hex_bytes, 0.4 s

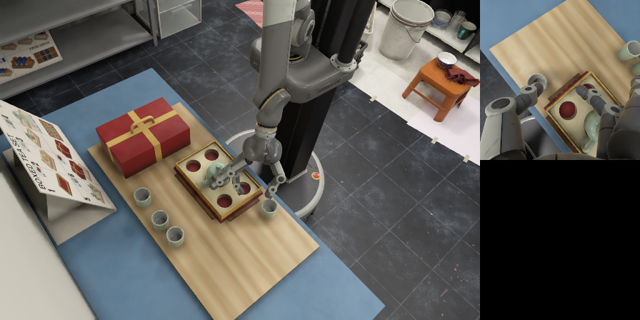R 119 975 592, -8 85 -53, -100 -7 5, 62, tips 0 -44 176, 30 124 157, 0 42 178, -30 121 160. Camera 1909, 6 81 58, 100 -8 0

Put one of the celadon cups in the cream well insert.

8375B88CD78E7F6877978800800800800800800800800800800800800
